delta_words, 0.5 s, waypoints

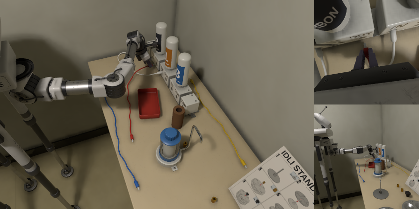R -29 918 1081, 35 93 13, 37 -1 -93, 13. Base. Camera 968, 1 77 64, 100 -2 0

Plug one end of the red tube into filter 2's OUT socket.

R right 4 down 2 away 3 tipaway 0 close 13 B500500500
